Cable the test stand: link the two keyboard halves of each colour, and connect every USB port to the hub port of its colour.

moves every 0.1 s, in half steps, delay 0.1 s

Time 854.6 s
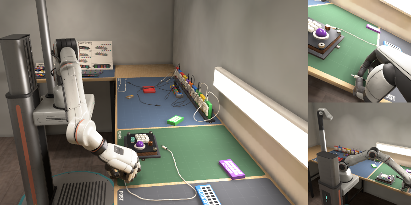C521 R469668476498598521600500509000t524553654i527577656m509562594r486558583l469557576e406552538

R508464501496498497500m500500504r500500503l501499503
R516450502494496497500r500500502
R526438501492496497500t501506498i501493497m500500501
R544424500487492496500t501507497i501493496m500500499r500500499l500501499
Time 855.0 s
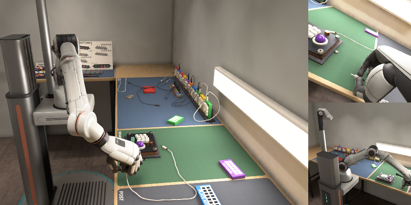C521 R472660476500599517599498511000t525554654i527577657m509562598r486558587l470556579e406548540

R563420500485490494500i501492496m500500498l500501498
R577422504485488494500t501508496i501491495m500500497r500501498
R582430508485486492500t501509496r500501498l501500498
R585438516485486492500t501510496i502490495
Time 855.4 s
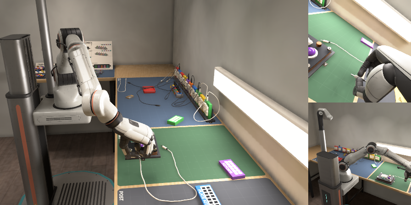C521 R486643475503600506598496519000t525554654i526577657m509562596r486559585l469557577e409542546

R588440523487486492500t501510495i502490494
R589446531489486491500t501511495i502489494
R588454539489484491500t501512494l500500501
R585460550491484493500i503488493m500500501r499500501
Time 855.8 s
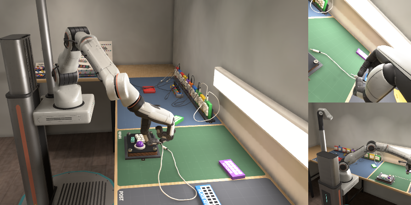C521 R506631480508600497595493530000t524554655i526576657m509562595r486559584l470557576e416541550

R582462558493484493500t502513494
R575466569495484495500t502513493i502487492
R564472579498484496500t502514493
R551476588500484498500i502486492r500500499
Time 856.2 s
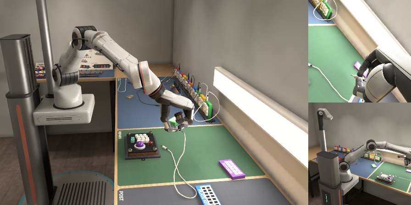C521 R524624493512599494590492542000t524554655i526576657m509562596r485559585l469557577e423541556

R539480598502486498500t502515492m500500499l501500499
R523484604502486500500t502516491i503485491
R510488608504486503500t502515492i500486491m500501497r500501497l501501498
R497492607507486505500t503517491i501484490m500501496r500501497l500501497
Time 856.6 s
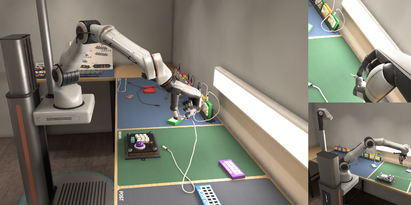C521 R532620514512599495585492552000t524554655i527576657m509562595r486559584l469557576e426536564

R487494608507488507500t503518490r500501497
R481496607507488507500
R475496606509488507500t503519489i502483489l501500500
R471498604509488507500i502482489m500500501r500500501l501500501
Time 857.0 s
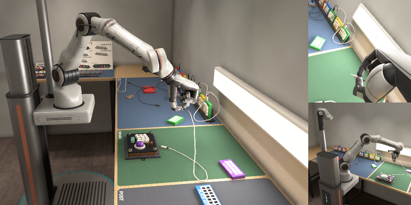C521 R530620538508600500580493560000t525554655i528576657m509563591r486560581l469558574e423528574

R467498605507488509500t503520489
R465500603507486509500i503481488m500500502
R462500602507486507500t503521488
R460500602505486507500
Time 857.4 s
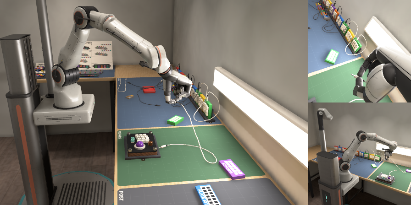C521 R523620561502600505574495567000t524554655i526576657m509563593r486560582l469558575e419521583

R460498602505486507500t504522487i504480487
R458498602505486507500
R456500600505484507500t505523486i505479486m500500499
R454500601505484507500
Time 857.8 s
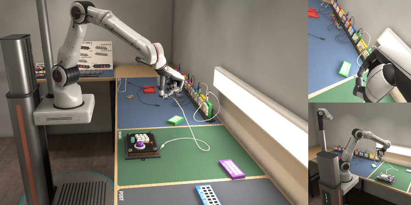C521 R514620583497600507567496574000t524554655i527576657m509563593r486560582l469558575e413516592

R456498600505484507500t504524485i504478485
R456498600505482505500
R454498601503480506500t505525485i505477485r500501499
R454498601501478504500
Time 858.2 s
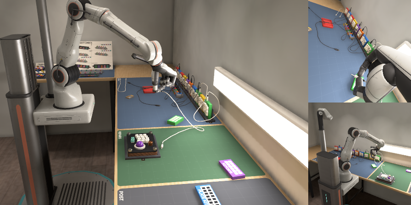C521 R505620605492599508557498582000t524554655i527576657m509563592r486560582l469558575e408512600

R456498602498478500500t505526484i505476484m500500499l500500499
R457498604494476499500
R456496602491474495500t505528483i506476483r499500499l500501499
R457496604489474491500
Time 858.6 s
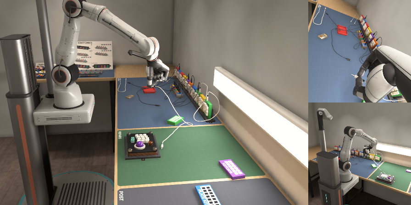C521 R496620628492600502541502591000t525554655i526576657m509563591r486560582l469558574e401510606

R457496604487472490500t505529482i506475482m500501499
R459498606486470488500
R461498606488470485500t505529481i506474481r500501499
R461496606492470483500
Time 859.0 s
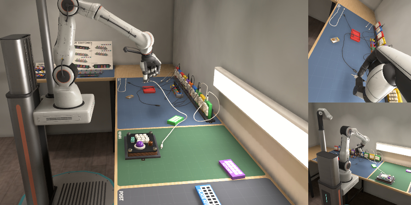C521 R487619650501599489521510597000t524554655i526576657m509564590r485560581l469559573e392508611

R461496604492470481500t505530480i506473480m500500499l501500499
R461498604491470479500
R463498605493472477500
R465498603497472478500
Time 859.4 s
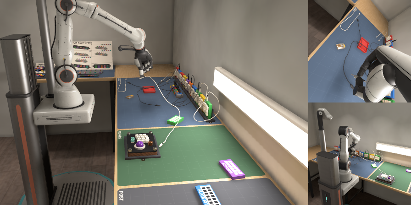C521 R480619673519597482501518598000t524554655i527576657m509564590r486561580l469559573e387507613

R466498595499474480500
R479498557500484486500
R492498519
hold
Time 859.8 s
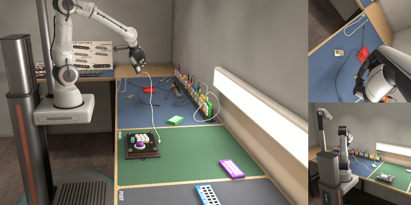C521 R475619690533593483488522597000t524554655i527576657m509564590r486561580l469559573e385507615

R501498496504500501500t505527483i505476483m500500499r500501498l500501499
Rt504523486i504479486m500501497r500501497l500501498
Rt504519489i503483490m500501496r500501497l500501497
Rt503515491i502487492m500501498l500501499
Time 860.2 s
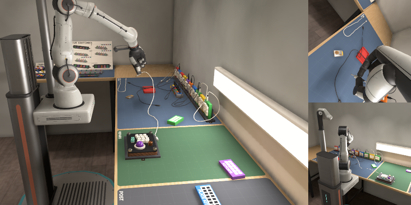C521 R475619690533593485488520597000t524554655i527576657m509565587r486562578l468560571e385507615

Rm500500501
R499500496r500500501l501499501
R499500494
hold
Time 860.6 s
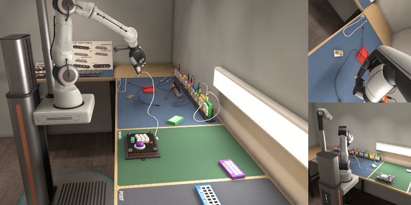C521 R475619690533593485488520597000t524554655i526576657m509565587r486562578l468560571e385507615

hold
R500498498i503487493m500499501r499500501l501500501
hold
R492498517499496496500
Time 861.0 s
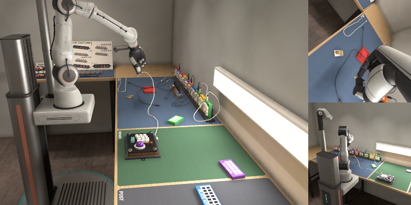C521 R476619689533593485488520597000t525554655i527576657m509564588r486562579l469560571e385507615

R479500559498486486500
R469502593499478478500i500486492
R465502603501476476500t503518490i501484490
R464502601503476477500t504522487i503481488
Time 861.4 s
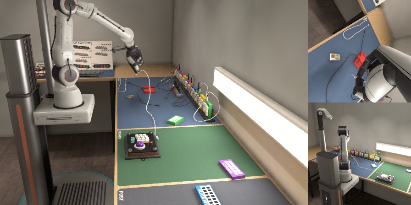C521 R472619704544589488480523595000t525554655i526576657m509564588r485562579l469560572e386507617

R466502601505476479500t505524485i505479486
R471502602509478479500t505527483i505477484
R475502604511480478500t506530481i506474482
R481502603512482480500t505531480i506473481
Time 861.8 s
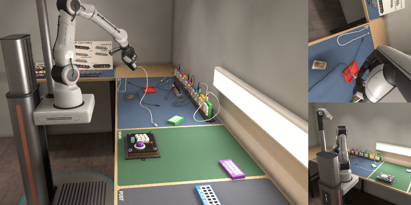C521 R466620727559581499469524592000t525554655i526576657m509564588r485562579l469560572e389508623

R489502606514484480500
R499502605516486482500
R513502603516490482500
R519498584514492484500
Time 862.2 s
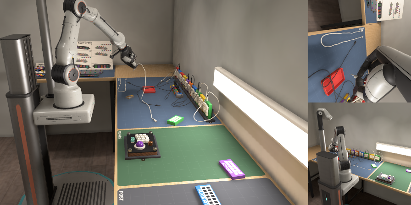C521 R467621750569571511463522590000t525554655i526576657m509564588r485562579l469560572e393511635

R510496551511496491500
R505494524507498495500
R502494514506498497500
R504496514506498497500t505528482i505475483r500500499
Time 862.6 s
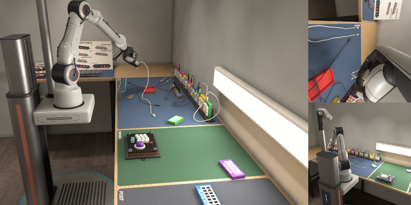C521 R470621761573566517462519590000t525554655i526576657m509564588r485562579l469560572e396515642

R508496513t504524485i504479486m500501498r500501497l500501498
R508498513504500498500t504520488i504483489m500501497
R509496511503500496500t503516491i502487492m500501498
R507498511t503515491m500500501r500500501l501500501
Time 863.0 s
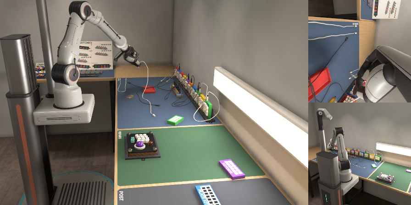C521 R472621764574564519462518591000t525554655i526576657m509565586r486562577l468561570e397516644

R507496511504500498500
R509498511504500498500
R509498511503500496500m500500501l501499501
R507498511
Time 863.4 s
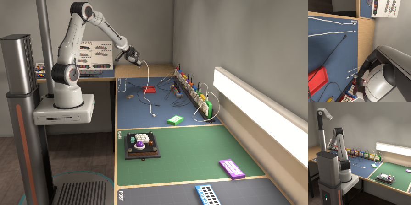C521 R474620767576562520463517591000t525554655i526576657m509565587r486562578l468561571e398517647

R510496513504500498500
R522496517505498495500
R533498520507498495500
R535498520509500495500
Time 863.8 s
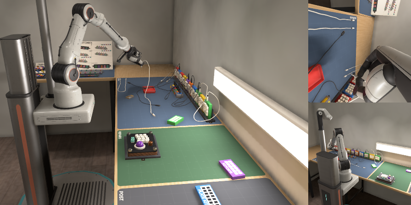C521 R478620771578559521463516592000t525554655i526576657m509565588r486562579l469560571e400519649

R531496518509500495500t503519489i503485491m500499501r500499501
R539494519509500493500t504522486i504481488
R567494522513502488500t504520488i503483489r499500500
R595492518516506486500t503517490i501485491m500501499
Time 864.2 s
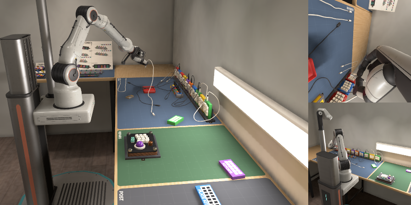C521 R488619776581554524465512593000t525554655i528576657m509564589r486561579l469560572e404522653

R603492505516508486500t504521488i503482489m500501500
R604492493514508486500t504524485i504480487
R605494483512506486500t505527483i505477485
R606498475512508486500t505529481i505474482m500499500
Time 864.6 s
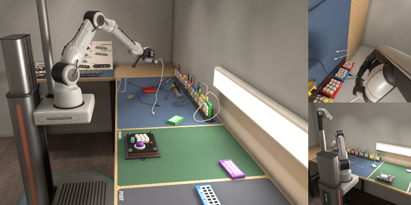C521 R511618777587544524471505596000t525554655i527576657m509565589r485561579l469560572e413529658

R603502469513508488500t506531479i506473480
R601508467511508489500
R603514467509510489500t505531479i506473481
R599524471507510491500
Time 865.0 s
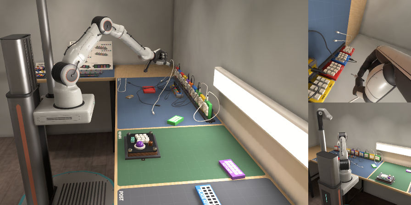C521 R534619771591535522477499597000t525554655i526576657m509564588r485561579l469560572e423536659

R597532474505510493500
R590538477503510494500
R570534483503508494500
R555528485503506496500
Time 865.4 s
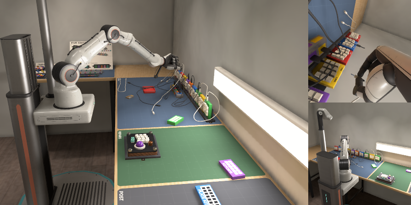C521 R554627766594531516485497599000t525554655i526576657m509564588r485561579l469560572e434548662

R537518489
R523512493502502498500
R509504495
Rt505528482i506476484
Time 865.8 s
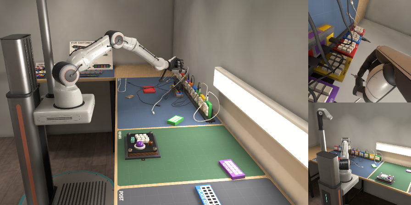C521 R562631764594530514487495599000t525554655i526576657m509564588r485561579l469560572e439557663

Rt504524485i504479487m500501499r500501498l500500499
Rt503520488i503483490m500501497r500502497l500501498
Rt503516491i503487493m500501498r500501498l500501499
Rt502515491m499500500
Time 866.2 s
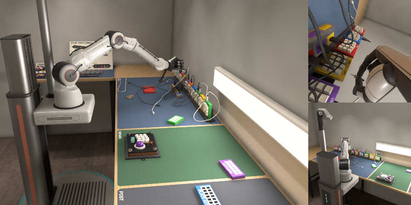C521 R562631764595529514487495599000t525554655i529576657m509565586r485562577l468560570e439557663

R498494500m500500502r500499501l501499501
R496494501
hold
hold
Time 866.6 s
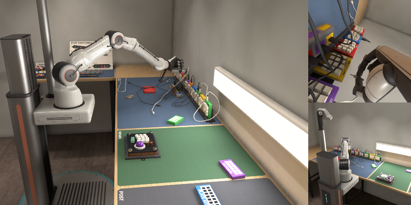C521 R562631764595529514487496599000t525554655i530576658m509565588r485561578l468560571e439557663

hold
R499508490504500485500
R498518484509500475500
R498522486508500481500t503517490i499485491m500499501r500500501l501500501
R499508494t504520488i500483489
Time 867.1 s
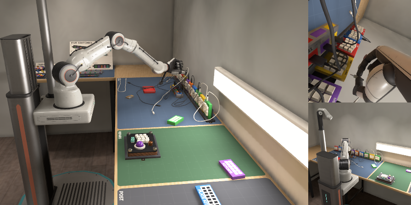C521 R562633763597520515486494599000t525554655i530576658m509565588r485561578l468560571e440559663

R500500498t504523485i499480486
Rt505520488i496483489m500500499r500501499
R500500498t505516491i500487493
R500498500i502488493
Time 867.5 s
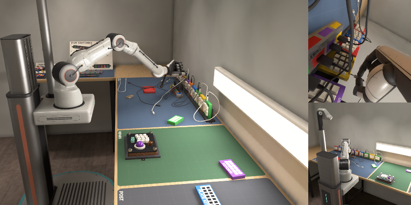C521 R562634762597517515486493599000t524554655i527576657m510564589r486561579l468560572e440561664

hold
R500496500
R500498498
R498500496
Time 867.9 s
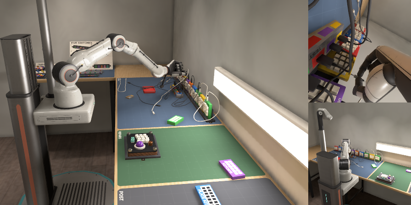C521 R563634763597517515486493599000t526554655i527576657m510564588r486562579l468560572e441561664

hold
R498502498t504519488i502485491m500500501r500499500
R498502498t505522486i503482489
Rt505525484i503479487
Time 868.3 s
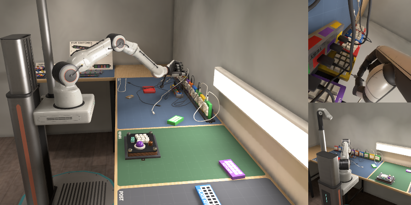C521 R562634763597517515486493599000t526554655i528576657m510564588r486562579l468560572e441561664

Rt505528482i504477485
Rt506530480i506475483
Rt506531479i506473481
R498496500498500500500
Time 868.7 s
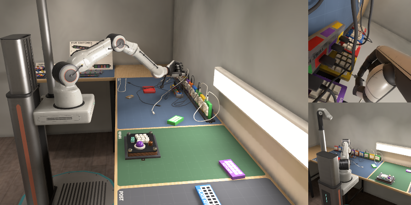C521 R562635762597517515486493599000t525554655i526576657m510564589r486561579l468560572e441561664

R499502504490500503500
R499506506483500506500
R499510504486500504500
R498512502
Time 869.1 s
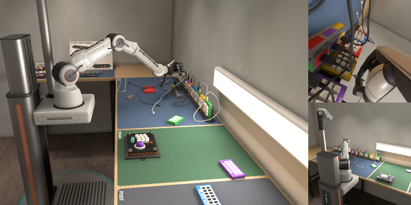C521 R563636763597520514486500599000t525554655i526576657m510564589r486561579l468560572e440561664

R498516500
R498520500
R498524500
R498526500
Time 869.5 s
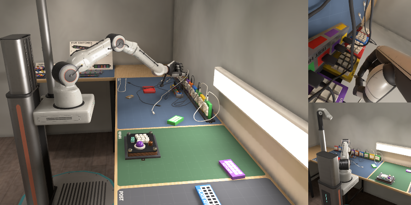C521 R563637763597521513486502599000t525554655i526576657m510564589r486561579l468560572e440562664

Rt505530481i507472479
R500522500
hold
hold
R498514500
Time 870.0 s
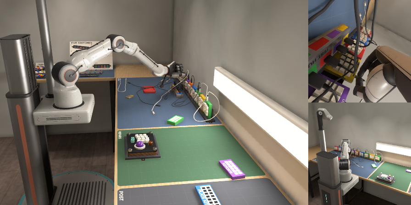C521 R563638763597520514486501599000t524554655i526576657m510564589r486561579l468560572e441563665

R498506500
R498500500
R498496500
R498494500
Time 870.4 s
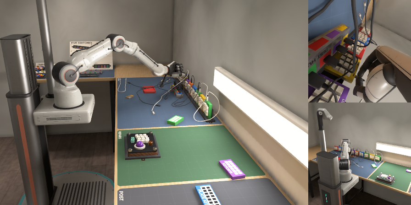C521 R563638763597521513486502599000t524554655i526576657m510564589r486561579l468560572e440562664

hold
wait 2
R498492498
hold
hold
